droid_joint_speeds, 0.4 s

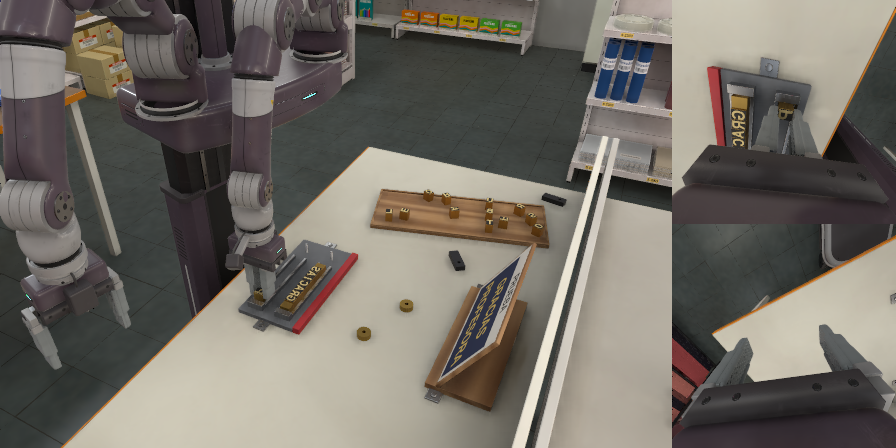R joints 55 38 25 91 0 26 -55, 294 -521 173, -1 1 -100, 0 100 1, 94. L joints -61 67 17 75 0 21 167, 272 -194 40, 0 1 -100, -96 -27 0, 19. Torso joints 889. Base. Camera 945 -686 751, -57 59 -57, 73 69 -2

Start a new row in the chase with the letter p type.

[0.00, 0.01, 0.00, -0.01, 0.00, 0.00, 0.00, 0.00, 0.00, 0.08, -0.02, -0.08, 0.00, 0.03, 0.00, 1.00, 0.000, 0.000, 0.000, 0.000]
